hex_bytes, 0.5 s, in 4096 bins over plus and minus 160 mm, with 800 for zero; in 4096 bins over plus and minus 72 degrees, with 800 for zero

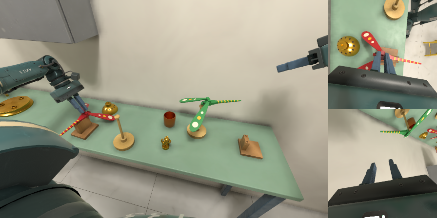R 366 174 409, -38 63 67, -87 -1 -49, 36. L -361 407 488, 40 90 -17, -38 -1 -93, 11. Base. Head 30 40. Camera 1297, 0 64 77, 100 0 0

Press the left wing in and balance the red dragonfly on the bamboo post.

800800800800800800AB57B58097FD80191A801FFC800800800800800
